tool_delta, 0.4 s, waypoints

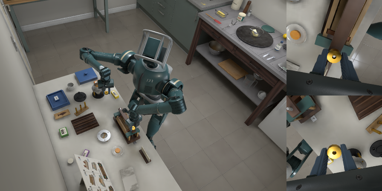R -171 1229 1045, 0 100 0, -98 0 -20, 29. L 41 1297 789, 0 100 0, 78 0 62, 29. Base. Camera 1449, 7 76 64, 100 -9 0

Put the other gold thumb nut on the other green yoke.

R588424504500501449487 L500499500500500500487 B500500500
